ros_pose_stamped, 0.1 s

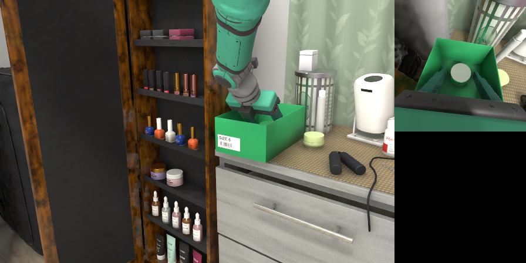R 720 -139 627, 70 4 -71, 6 -100 0, 82. Camera -110 -629 923, 70 65 -30, 67 -74 -4
pose: {position: {x: 0.7205, y: -0.1386, z: 0.6271}, orientation: {x: -0.925, y: -0.028, z: -0.380, w: 0.012}}
gripper: {position: 0.0823}

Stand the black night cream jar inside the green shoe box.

pose: {position: {x: 0.7032, y: -0.1395, z: 0.6562}, orientation: {x: -0.925, y: -0.028, z: -0.379, w: 0.012}}
